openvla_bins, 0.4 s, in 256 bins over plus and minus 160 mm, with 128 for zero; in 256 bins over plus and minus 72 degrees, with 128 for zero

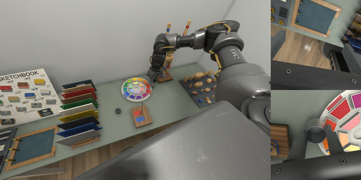R 135 -65 744, 0 60 80, -80 49 -36, 35. L -569 109 327, 0 60 80, 91 -34 25, 110. Base. Head -25 53. Camera 637, 0 -60 -80

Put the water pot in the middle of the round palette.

54 136 123 128 128 128 72 128 128 128 128 128 128 255 128 128 128 128 128
